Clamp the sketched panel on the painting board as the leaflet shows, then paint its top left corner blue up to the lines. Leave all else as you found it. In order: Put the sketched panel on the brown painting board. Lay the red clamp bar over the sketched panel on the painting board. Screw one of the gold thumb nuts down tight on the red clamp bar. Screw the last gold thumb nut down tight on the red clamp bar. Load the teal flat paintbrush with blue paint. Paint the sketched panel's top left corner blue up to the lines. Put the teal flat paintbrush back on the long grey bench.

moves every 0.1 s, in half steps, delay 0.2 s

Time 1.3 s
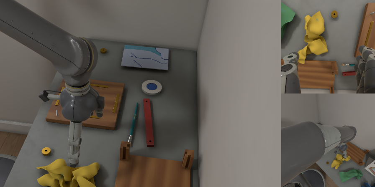C544 R467689400500600500514500599152t500408676i530590678m500590678r470590678e378582420

hold
B501500504
B503500514
B505500528
R501500503 B507500541
B510500552
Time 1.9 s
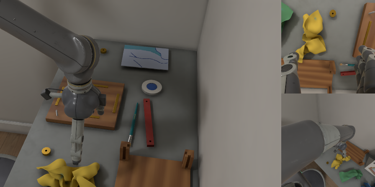C544 R469689405500600500510500599152t500408676i530590678m500590678r470590678e380582421

R501500503 B512501561
B513501568
B513501572
B514501573
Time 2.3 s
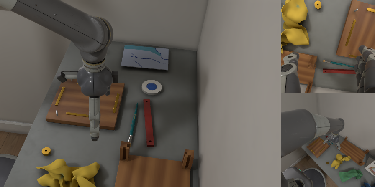C544 R477689430500600500492500600152t500408676i530590678m500590678r470590678e386582429

B514501572
B513501567
B512501561
B510501551
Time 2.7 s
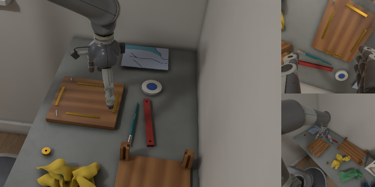C544 R480689461500600500470500596152t500408676i530590678m500590678r470590678e391582440

B507500540
B505500528
B503500515
R502500497
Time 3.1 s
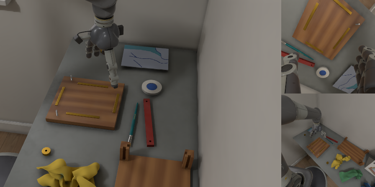C544 R478689479500600500458500591152t500408676i530590678m500590678r470590678e393582447

hold
hold
hold
R516506520500506500500
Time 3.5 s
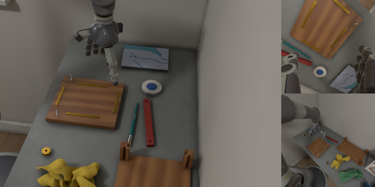C544 R478689479500600500458500591152t500408676i530590678m500590678r470590678e393582448

R535514544500514500500
R553522569500520500500
R565524582500524500500
R568526588500526500500
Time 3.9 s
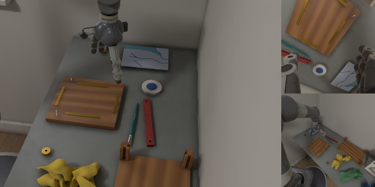C544 R485692488500600500467500594152t500408676i530590678m500590678r470590678e402585452

R570528589501528498500
R570528589501528498500
R570528589501526498500
R570528589501526498500
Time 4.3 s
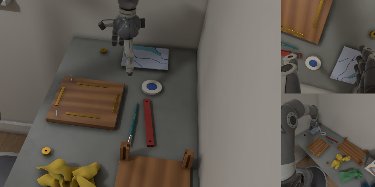C544 R500698508499600499487500599152t500408676i530590678m500590678r470590678e419598463

R567526585501526498500
R556522572502522497500
R542516553502516497500
R523506529
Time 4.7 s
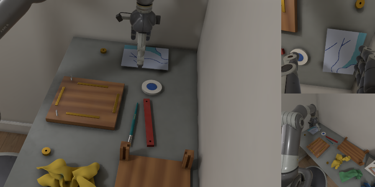C544 R514703526499600499506501600152t500408676i530590678m500590678r470590678e432615476

hold
R501500498501500498500
hold
R503502502
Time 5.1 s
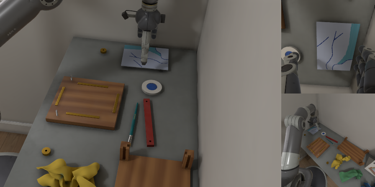C544 R517704529500600500510500600152t500408676i530590678m500590678r470590678e434620479

R516516513
R530532524
R539544529
R536544527
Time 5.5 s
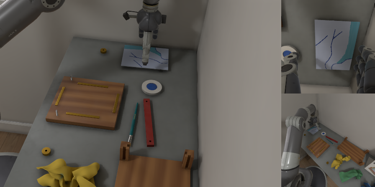C544 R521708532500600500510500600152t500408676i530590678m500590678r470590678e437626481

R524542518
R512542511
R504534505
R502524501
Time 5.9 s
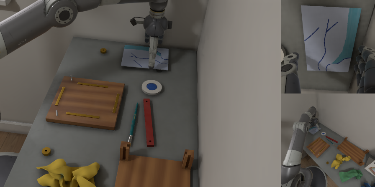C544 R526718536500600499510501600152t500408676i530590678m500590678r470590678e442640486

R500518500
R502514501
R500508500
hold
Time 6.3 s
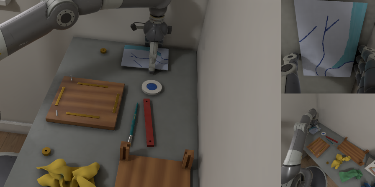C544 R527722536500600500510500600152t500408676i530590678m500590678r470590678e443642486

hold
hold
Rt500504500i500496500m500496500r500496500
Rt500512500i500488500m500488500r500488500
hold
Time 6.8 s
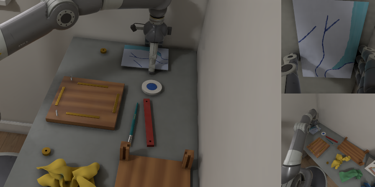C544 R527722536500600500510500600152t500408676i530589678m500589678r470589678e443641486

Rt500510499i500489499m500489499r500489499
Rt500501501i500502500m500502500r500502500
Rt500505503i500502501m500501501r500501501
Rt500510505i500500502m500500502r500500502
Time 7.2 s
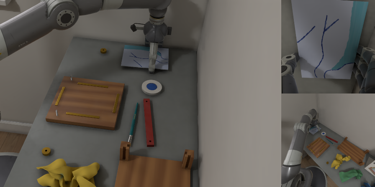C544 R527722536500600500510500600146t500412674i530581677m500581677r470581677e443641486

Rt500509504r500497502
Rt500509503i500493502m500493502r500493502
Rt500508502
hold
Ri500494501
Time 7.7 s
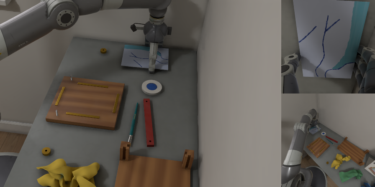C544 R527722536500600500510500600146t500414677i530584678m500584678r470584678e443641486

hold
hold
R500496500
R500488500
R500470500
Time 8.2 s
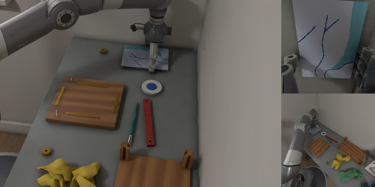C544 R527722536500600500510500600146t500413676i530582678m500583678r470583678e443641486

R497454498
R486442492
R473440483
R459458471
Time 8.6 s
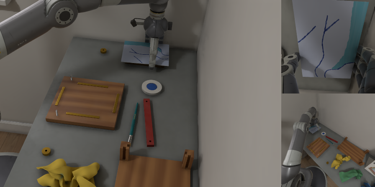C544 R526713536500600500510500600146t500413676i530582678m500583678r470583678e441636485

R448482462
R443492459
R432492453
R420492446500502500500
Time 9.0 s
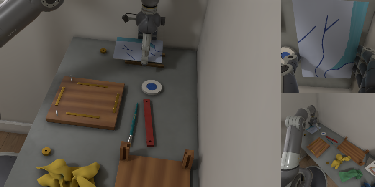C544 R515708528501600500510500600146t500413676i530582678m500583678r470583678e432617478

R410492439
R403492435501502503500
R401492431
R399492430
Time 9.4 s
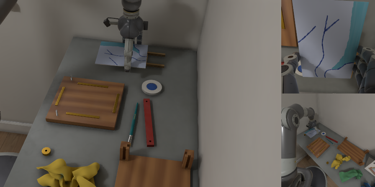C544 R496706515501600501511499599146t500413676i530582678m500583678r470583678e417598467

R399492430498502503500
R399492430
R399492430499502502500
R399492430
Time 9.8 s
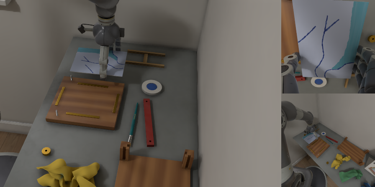C544 R474704500501600501512499599146t500413676i530582678m500583678r470583678e399585457

R408494435
R428496449498502503500
R452496467
R479498484
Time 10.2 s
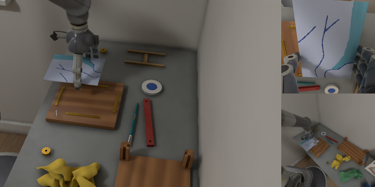C544 R455703488502600502513498599146t500413676i530582678m500582678r470583678e384580449

hold
hold
hold
R516502484497500496500
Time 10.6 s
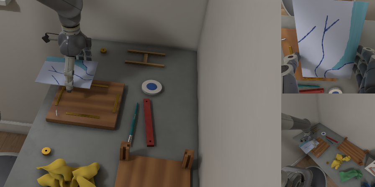C544 R451703485500600501513499599146t500413676i530582678m500582678r470583678e378578446

R536506465498500492500t500510503m500496501r500496501
R552510447498500487500
R562514438497500485500
R560518437495500484500
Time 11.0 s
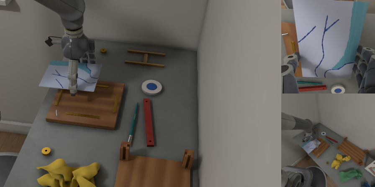C544 R458704478506600499513500599146t500413676i530582678m500583678r470583678e380579446

R553522445496500486500
R532528467499500490500
R513530489
R501518498
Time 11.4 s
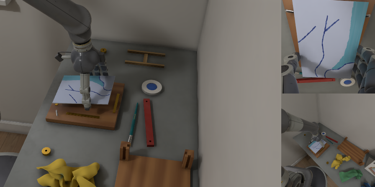C544 R469710466515599498513500599146t500413676i530582678m500583678r470583678e385580446

hold
hold
hold
R502504501500502500500
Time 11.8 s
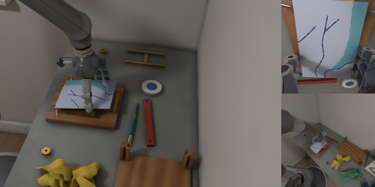C544 R469712466516599497513500599146t500413676i530582678m500583678r470583678e386580446

R503508499
R501510498
R500510500
R500510500
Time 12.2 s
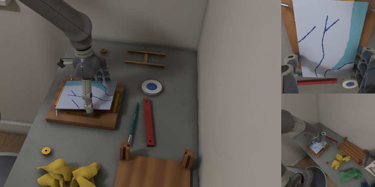C544 R470713466516599497514501599146t500413676i530582678m500583678r470583678e387580447

R500510500
hold
hold
hold
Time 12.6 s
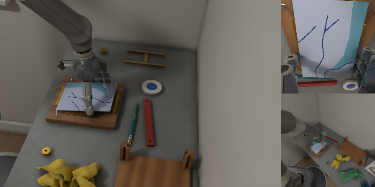C544 R470715466516599497514500599146t500414676i530582678m500583678r470583678e389581447

Rt500505502i500498501m500498501r500498501
Rt500499500i500499500m500499500r500499500
Rt500498500i500502500m500502500r500502500
Rt500497500i500503500m500503500r500503500
Rt500497500i500504500m500504500r500504500
Rt500496500i500505500m500505500r500505500
Ri500505500m500504500r500504500
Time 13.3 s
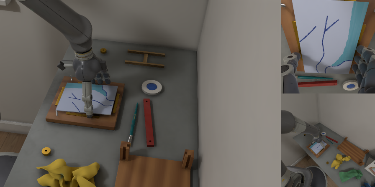C544 R470715466516599497514500599152t500410676i530586678m500586678r470586678e389581447

hold
Rm500501500
hold
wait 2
R500490500
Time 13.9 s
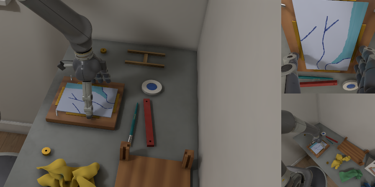C544 R470715466516599497514500599152t500407676i530591678m500590678r470590678e389581447

R500478500
R496464500501500503500
R490454501502500505500
R480442503502500513500
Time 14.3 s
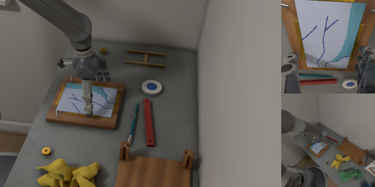C544 R469711466515599498514500599152t500407676i530591678m500590678r470590678e386580446

R473438503503500520500
R473448503503500520500
R480462503503500515500
R490478501501500510500
